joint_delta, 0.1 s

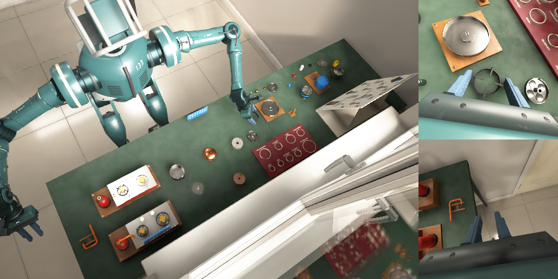R joints -6 72 19 90 -105 68 -5, 470 -579 133, 58 -1 -82, -2 -100 -1, 29. L joints 43 85 -68 108 -140 65 93, 419 531 16, 35 45 -82, 79 -61 0, 72. Torso joints 317. Base. Camera 826 -143 1299, -29 28 -92, 52 85 9

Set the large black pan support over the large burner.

L500498500499499504505483 B500500500
